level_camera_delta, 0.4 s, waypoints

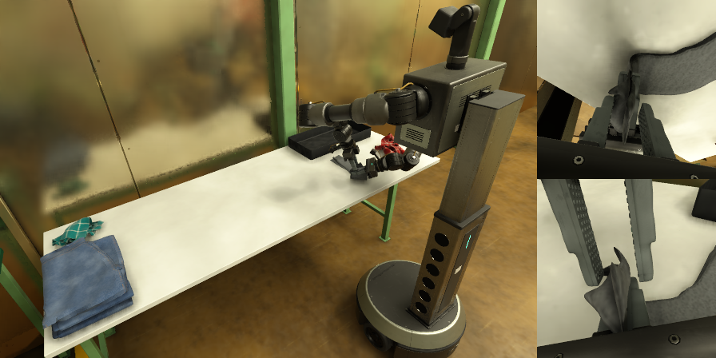R 392 907 1437, -86 42 29, 25 -15 96, 4. L 395 861 1431, 37 93 -1, 37 -13 92, 31. Base. Camera 964, -4 54 84, 100 7 0

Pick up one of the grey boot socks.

R500500500500500500496 L485467497505500497509 B500500500
